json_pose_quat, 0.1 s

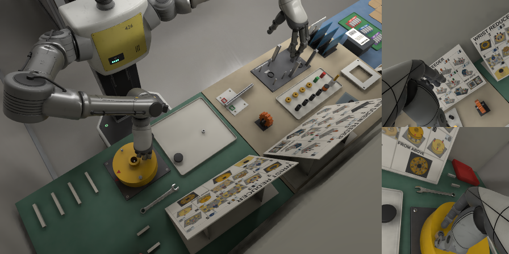R 538 -152 84, -1 0 -100, 81 -58 -1, 10, tips 15 30 136, 17 65 135, 7 47 80, -11 44 71. L 590 381 406, 0 0 -100, -100 0 0, 104, tips 9 10 133, 25 -112 135, 7 -113 135, -11 -113 131. Base. Camera 915 -278 1025, -35 31 -88, 60 80 4
{"right": {"position": [0.538, -0.152, 0.084], "rotation": [0.004, -0.889, -0.459, 0.003], "gripper": 0.010, "thumb": [0.015, 0.030, 0.136], "index": [0.017, 0.065, 0.135], "middle": [0.007, 0.047, 0.080], "ring": [-0.011, 0.044, 0.071]}, "left": {"position": [0.590, 0.381, 0.406], "rotation": [0.000, -0.707, 0.707, 0.001], "gripper": 0.104, "thumb": [0.009, 0.010, 0.133], "index": [0.025, -0.112, 0.135], "middle": [0.007, -0.113, 0.135], "ring": [-0.011, -0.113, 0.131]}, "base": [0.000, 0.000, 0.000]}

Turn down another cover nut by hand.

{"right": {"position": [0.534, -0.133, 0.085], "rotation": [0.002, -0.889, -0.459, 0.001], "gripper": 0.004, "thumb": [0.016, 0.036, 0.135], "index": [0.017, 0.066, 0.135], "middle": [0.006, 0.047, 0.080]}, "left": {"position": [0.592, 0.383, 0.404], "rotation": [-0.001, -0.707, 0.707, 0.001]}}
